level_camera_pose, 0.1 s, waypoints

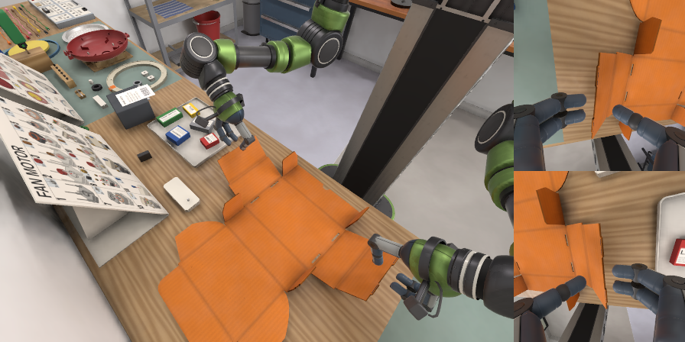R -49 483 441, 16 97 -17, -66 23 71, 32, tips 0 -25 129, 12 24 131, -12 24 131. L 250 483 117, -16 97 17, -66 -24 71, 33, tips 0 25 130, 12 -24 130, -12 -25 131. Base. Camera 1391, 1 80 59, 100 -1 0
R488621360516597483434523571032t500500500i500500500m500500500 L562621279484597517434476571033t500500500i500500500m500500500 B500500500

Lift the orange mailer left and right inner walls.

R487621361516597483434523571031 L563621279484597517434477571033t500501499i500501500m500501499
